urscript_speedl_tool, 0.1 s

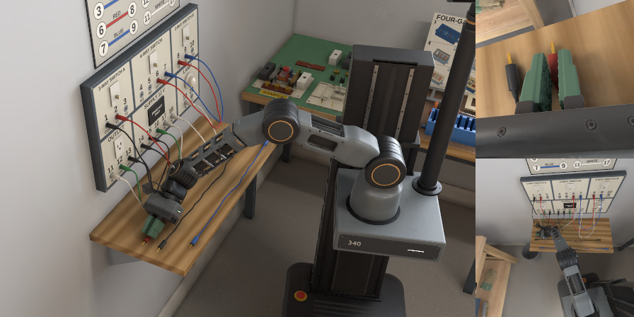R -216 1191 1179, -45 53 -72, -84 2 54, 11. Base. Camera 1213, 2 62 79, 100 -3 0

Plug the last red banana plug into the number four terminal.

speedl(in_tool([0.106, -0.020, -0.065, 0.00, 0.00, 0.00]), a=5)
rq_move(255)
set_base([0.000, 0.000, 0.00])
